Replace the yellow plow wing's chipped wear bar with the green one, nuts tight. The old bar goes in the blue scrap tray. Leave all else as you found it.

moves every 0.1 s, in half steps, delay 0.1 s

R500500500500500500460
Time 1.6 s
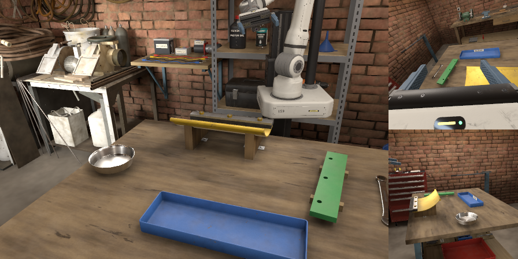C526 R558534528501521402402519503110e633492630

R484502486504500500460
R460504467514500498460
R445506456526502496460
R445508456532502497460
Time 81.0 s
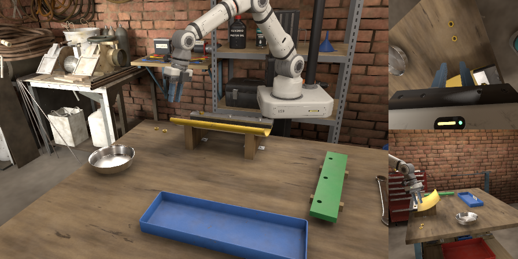C526 R482599525479597486571525566025e567510584

R590510494517516472500
R577526495518512473500
R563536495515516476500
R538528497509552484500
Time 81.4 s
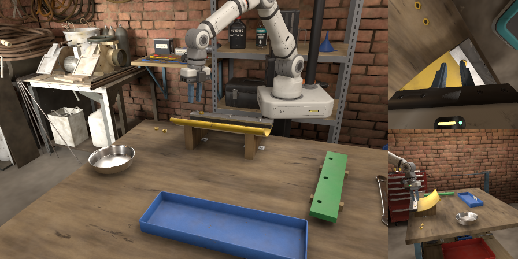C526 R500602523495600497581506559025e569511581

R513512499503590493500
R500500500501612498500
R499498502500616500500
R500500500500616500500
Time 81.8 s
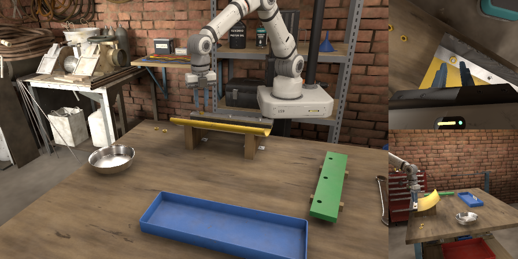C526 R503605523500600500600500500025e569511580

R500500500500616500500
R498500499500618500500
R500500500500618500500
R502500501500616500500
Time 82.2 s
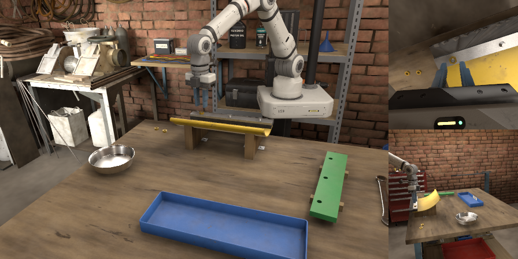C526 R503605523500600500567500426025e569511579

R499498502500616500500
R500498500500616500500
R500500500500616500500
R500500500500616500500
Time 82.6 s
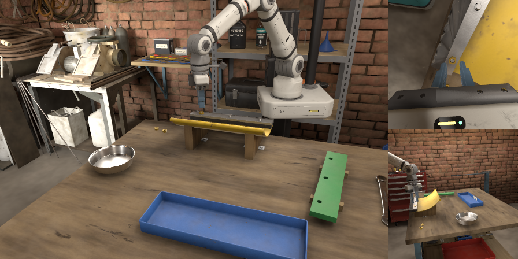C526 R503605523500600500492500400025e569511579

R500500500500618500500
R500500500500618500500
R500500500500616500500
R500500500500616500500
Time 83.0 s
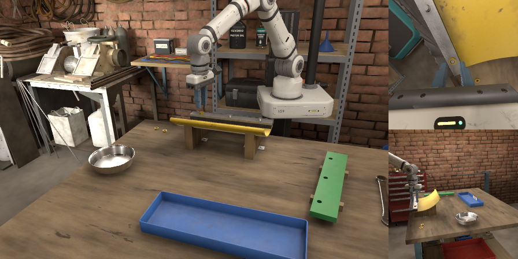C526 R503605523500600500421500439025e569511579

R500500500500616500500
R500500500500616500500
R500500500500610500500
R499498502500572500500
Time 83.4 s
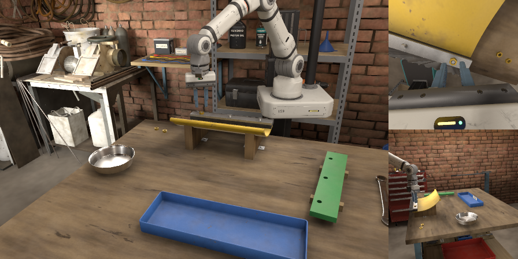C526 R503605523500600500401500517025e568511579

hold
hold
hold
R502518501
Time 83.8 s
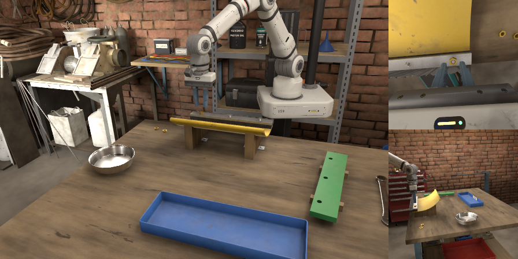C526 R503605523500600499407500537025e568511580

R502534501
R502538501
R500528500
R500518500
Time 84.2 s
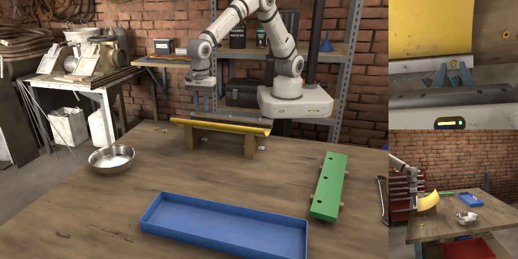C526 R503611523500600500407500537025e567513578

hold
R500502500
R500500500500500500483
hold
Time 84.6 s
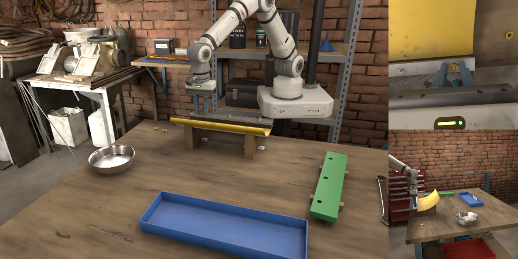C526 R503613523500600500407500537025e567513578

hold
hold
hold
hold
hold
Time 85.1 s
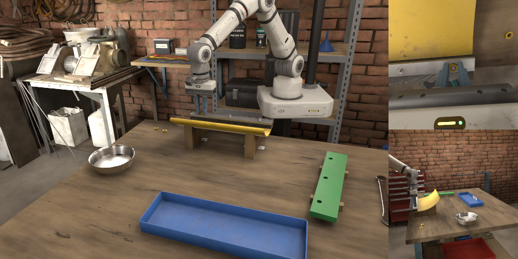C526 R503613523500600500407500537016e567513578

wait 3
R502498501500454500500
R502498501500408500500
R500498500500384500500
R500498500500382500500
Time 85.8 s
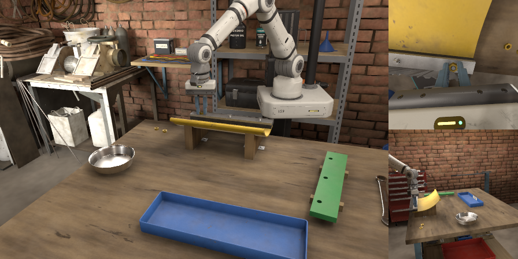C526 R503613523500600500400500497016e567513578

R500498500500382500500
R500498500500382500500
R498498499500382500500
R498498499500382500500
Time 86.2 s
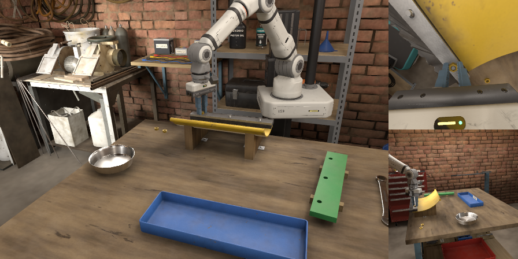C526 R503613523500600500435500424016e567513578

R498498499500384500500
R498498499498384499500
R498498499498382499500
R498498499500382500500
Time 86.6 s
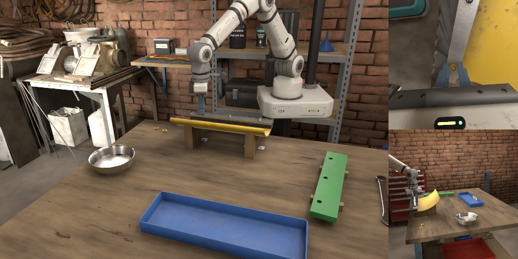C526 R503613523500600500513500401016e567513578

R497498497500382500500
R497498497500382500500
R497498497498382499500
R499498497497382501500
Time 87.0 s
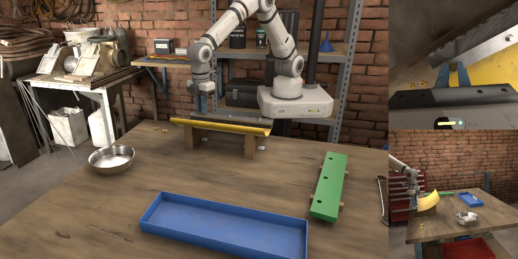C526 R503613524500600501582500443016e567513578

R500498496497382501500
R500498496498382499500
R500498496500384500500
R500498496498384499500
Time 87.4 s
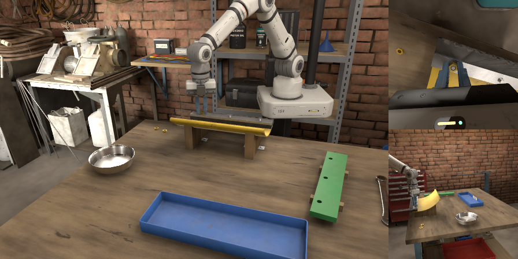C526 R503612524500600500597500523016e567513578

R502498496498382499500
R502498496498382499500
R502498496498382499500
R502498496498382499500
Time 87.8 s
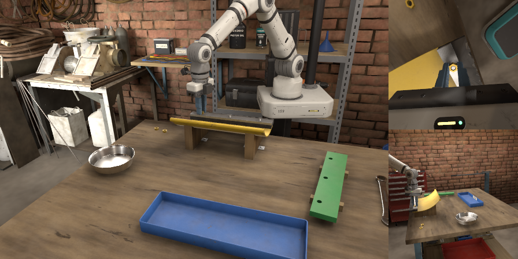C526 R503612523500600500549500587016e567513578

R502498496498382499500
R503498499498390499510
R503498499498430499509
R501500498500472500500
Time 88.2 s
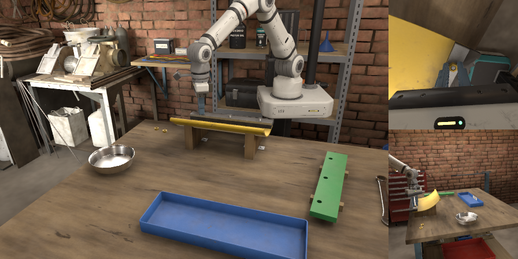C526 R503612523500600500472500596024e567513578

hold
R500500500500506500500
R501500503498544499500
R501500503500586500500
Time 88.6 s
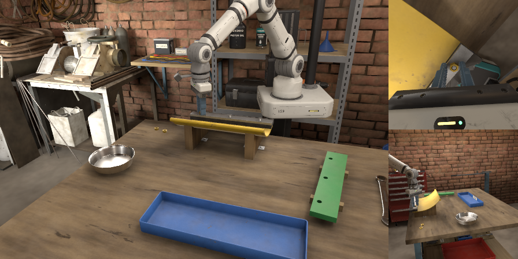C526 R503612523500600500471500596025e567513578

R500500500500610500500
R501498498500614500500
R500498500500614500500
R500500500500612500500
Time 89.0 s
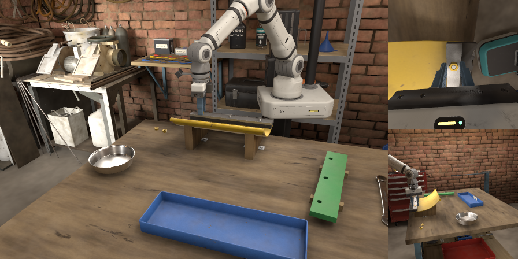C526 R503612523500600500545500589025e567513578

R500500500500612500500
R500500500500614500500
R500500500500614500500
R500500500500614500500
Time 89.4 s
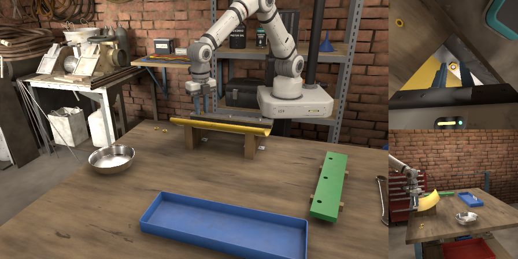C526 R503612523500600500596500529025e567513578

R500500500500614500500
R500498500500614500500
R500500500500612500500
R500500500500612500500
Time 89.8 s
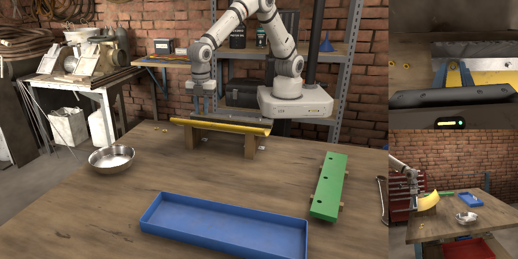C526 R503612523500600500587500451025e567513578

R500500500500614500500
R500498500500614500500
R500500500500614500500
R500500500500612500500
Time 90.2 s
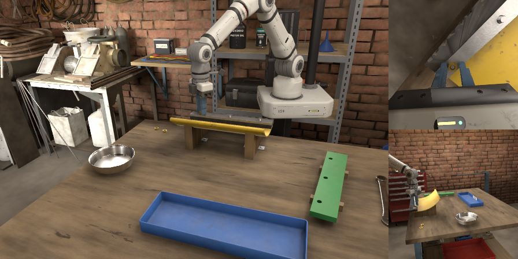C526 R503612523500600500525500403025e567513578

R500500500500612500500
R500498500500614500500
R499500502500614500500
R499500502500614500500
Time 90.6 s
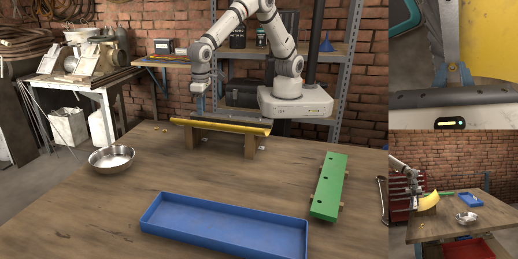C526 R503612523500600500448500415025e567513578

R500500500500612500500
R502498501500612500500
R502500501500614500500
R500500500500606500500
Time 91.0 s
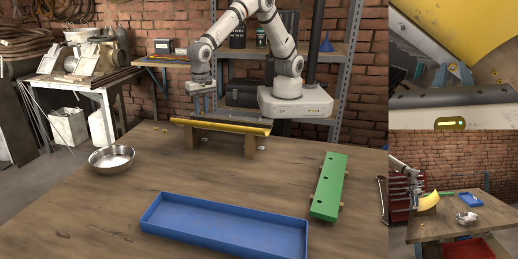C526 R503612523500600500402500478025e567513578

R500500500500568500500
R500500500500528500500
hold
R500500500500500500483
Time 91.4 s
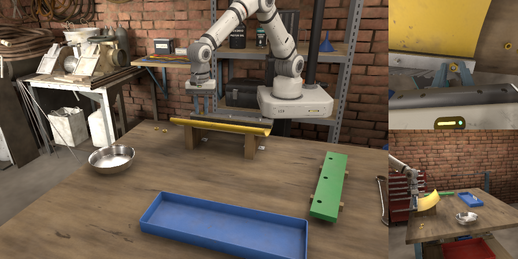C526 R503612523500600500402500519025e567513578

hold
hold
R500498500
hold
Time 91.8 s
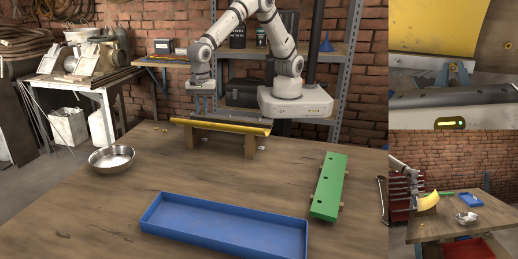C526 R503612523500600500402500519017e567513578

hold
hold
hold
hold
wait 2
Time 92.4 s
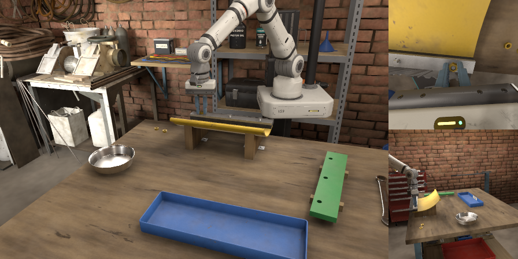C526 R503612523500600500402500519016e567513578

hold
R500498500500454500500
R500498500500408500500
R500498500500384500500
R500498500500382500500
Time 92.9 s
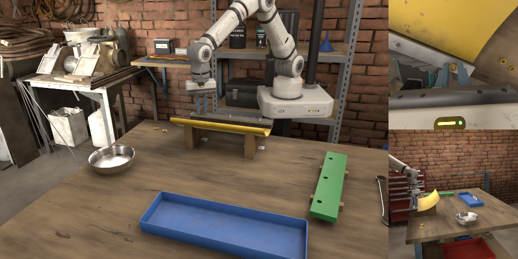C526 R503612523500600500405500468016e567513578

R500498500498382499500
R500498500498384499500
R500498500498384499500
R500498500500382500500
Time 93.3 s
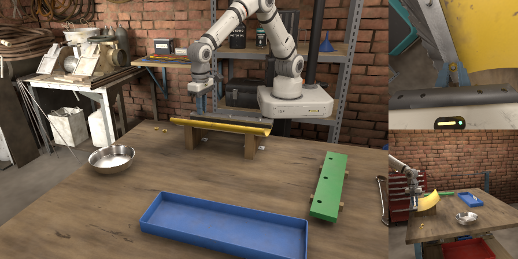C526 R503612523500600500460500408016e567513578

R499498497500382500500
R499498497500382500500
R499498497498382499500
R499498497498382499500
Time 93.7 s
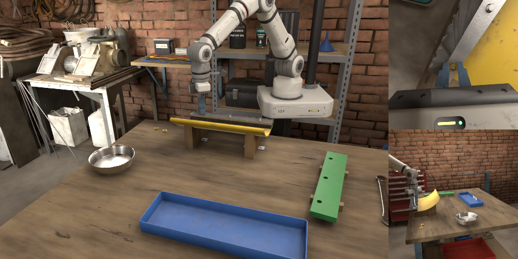C526 R503612523500600500541500409016e567513578

R499498497498382499500
R499498497497382501500
R500498496498382499500
R500498496500384500500
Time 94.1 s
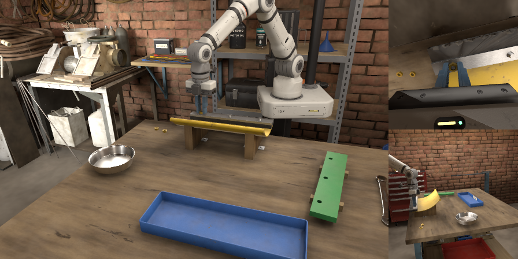C526 R503612524500600500595500470016e567513578

R500498496500384500500
R502498496498382499500
R502498496498382499500
R502498496498382499500
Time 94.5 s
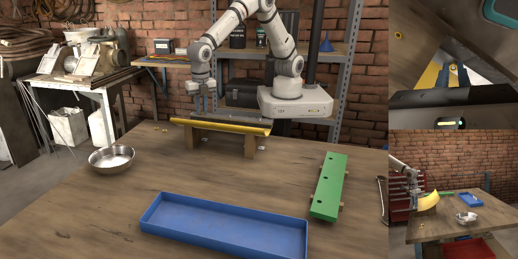C526 R503612523500600501587500550016e567513578

R502498496498382499500
R502498496498382499500
R502498496498382499500
R503498497498390499510
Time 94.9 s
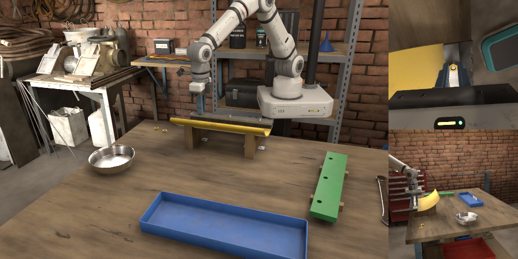C526 R503612523499600500521500598016e567513578

R503498497498428499509
hold
hold
R499500502501508498500
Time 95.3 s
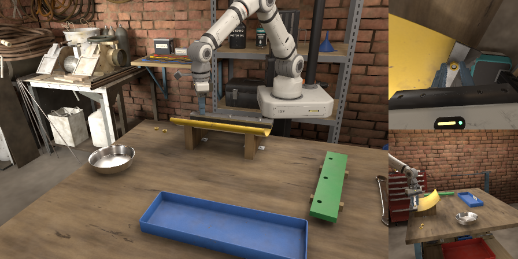C526 R503612523500600500489500599025e567513578

R500500500500544500500
R500500500500586500500
R500500500500608500500
R500498500500614500500
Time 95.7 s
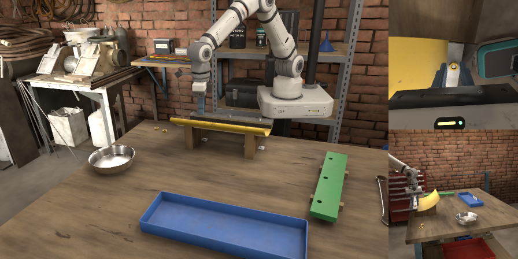C526 R503612523500600500538500593025e567513578

R500500500500614500500
R500500500500614500500
R500500500500614500500
R500500500500612500500
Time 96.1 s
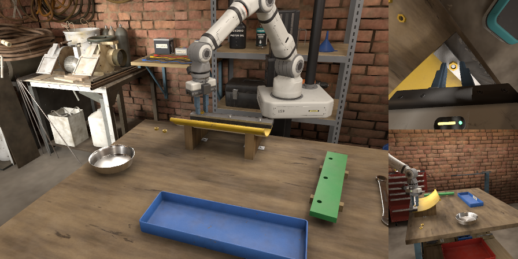C526 R503612523500600500593500536025e567513578

R500498500500612500500
R499498502500614500500
R499500502500614500500
R502500501500614500500
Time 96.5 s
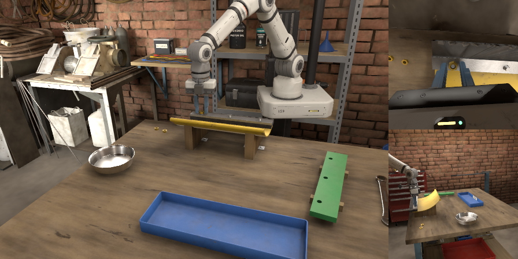C526 R503612523500600500591500458025e567513578

R500500500500612500500
R500500500500612500500
R500500500500614500500
R500500500500614500500
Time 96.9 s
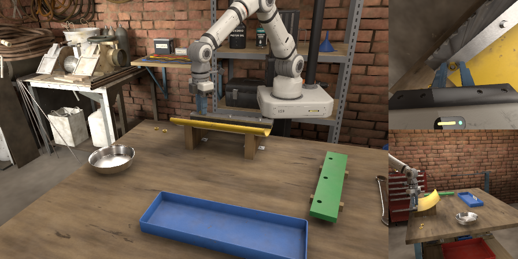C526 R503612523500600500533500406025e567513578

R500498500500614500500
R500500500500614500500
R500500500500614500500
R500500500500612500500
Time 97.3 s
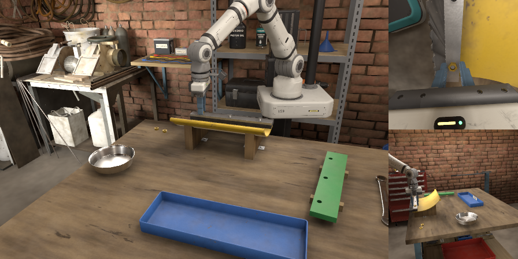C526 R503612523500600500454500411025e567513578

R500498500500612500500
R500498500500614500500
R500500500500614500500
R500500500499614502500
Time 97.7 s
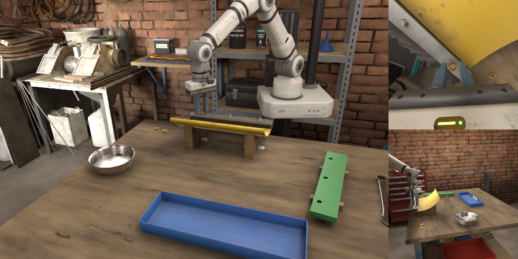C526 R503612523500600500404500471025e567513578

R502500501499612502500
R502500501500606500500
R500500500500568500500
R498500499500528500500
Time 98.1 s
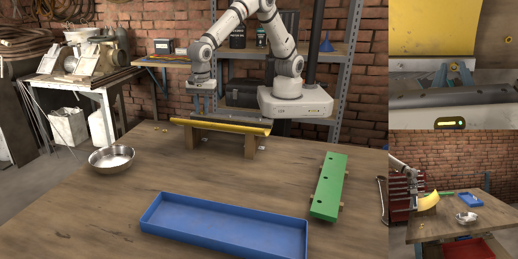C526 R503612523500600500408500539025e567513578

hold
R500498500500500500483
hold
hold
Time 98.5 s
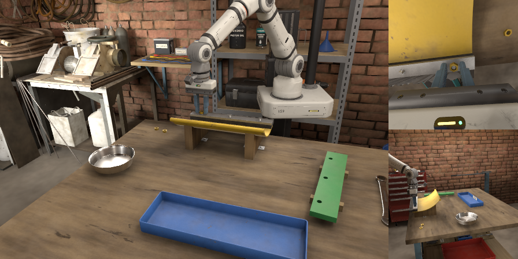C526 R503612523500600500409500541023e567513578

hold
R502500501
hold
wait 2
R502500501500454500500
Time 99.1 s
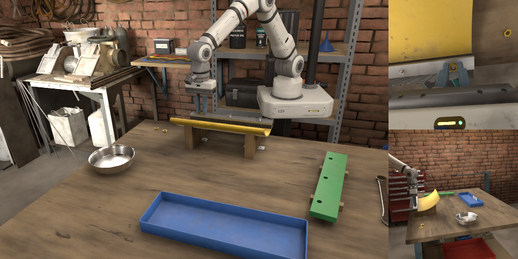C526 R503612523500600500409500541016e567513578

R502500501500406500500
R502500501500384500500
R502500501501384498500
R500500500501382498500
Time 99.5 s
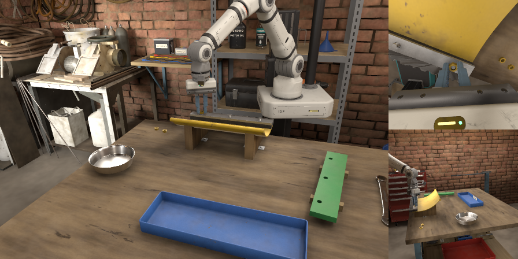C526 R503612523500600500405500470016e567513578

R500500500500382500500
R500500500500382500500
R500500500500382500500
R498500499500382500500
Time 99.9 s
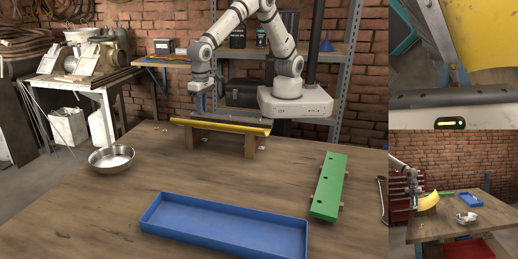C526 R503612523500600500459500409016e567513578

R498500499500384500500
R498500499498384499500
R499500497498382499500
R499500497500382500500
